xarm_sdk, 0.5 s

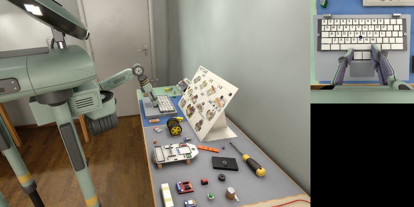R 640 272 49, 38 -15 -91, -37 -93 0, 47. Base. Camera 125 -665 555, 43 79 -44, 86 -50 -5
arm.set_servo_cartesian([640.3, 272.2, 49.1, -179.9, -23.9, -21.7])
arm.set_gripper_position(335)
base.move(0.0, 0.0, 0.0)

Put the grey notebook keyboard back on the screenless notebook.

arm.set_servo_cartesian([639.7, 270.4, 43.3, -180.0, -27.3, -21.7])
arm.set_gripper_position(272)
base.move(0.1, -0.1, 0.0)
